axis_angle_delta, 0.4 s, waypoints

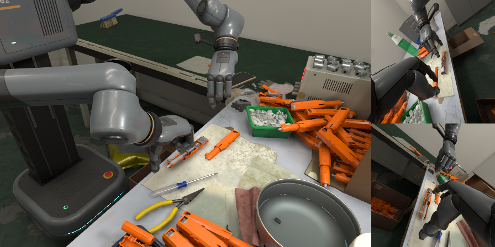R 684 -35 800, 2 21 -98, 18 96 21, 71, tips 17 -13 122, 29 105 124, 6 44 77, -13 40 67. L 678 168 840, 13 -5 -99, -35 93 -10, 4, tips 17 -32 124, 25 -61 124, 6 -44 75, -13 -40 67. Camera 956 -388 1192, -46 67 -57, 82 58 2

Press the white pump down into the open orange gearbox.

right position: 0.0 0.0 -0.5; gripper: 5.2; thumb: 0.0 1.2 0.1; index: -0.2 -1.6 0.1; middle: 0.0 0.0 -0.1; ring: 0.0 0.1 -0.1
left position: 0.0 0.0 0.0; thumb: 0.0 -0.1 0.0; index: 0.0 0.0 0.0; middle: 0.0 0.0 -0.1; ring: 0.0 0.0 0.0
